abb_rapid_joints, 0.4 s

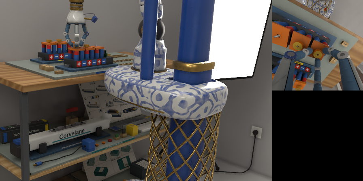R joints -15 7 10 121 -2 53 -59, 382 145 990, 0 0 -100, 9 100 0, 33, tips 0 -25 147, 21 12 147, -21 12 147. Torso joints 518. Base. Camera -907 1133 1186, 65 -72 -24, -73 -68 5
MoveAbsJ [-15.5,6.6,9.5,120.8,-1.6,52.9,-59.1], vmax, fine, tool0;
g_MoveTo 32.7;
Set_thumb [0.0,-24.7,146.6];
Set_index [20.8,12.1,146.7];
Set_middle [-21.1,11.9,146.7];
Set_torso [518.4];
Set_base [0.0,0.0,0.0];

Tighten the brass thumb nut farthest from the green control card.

MoveAbsJ [-11.5,6.6,13.8,121.0,-2.2,52.6,-111.0], vmax, fine, tool0;
g_MoveTo 32.3;
Set_index [20.7,12.0,146.7];
Set_middle [-21.0,11.6,146.7];
Set_base [0.0,0.1,0.0];
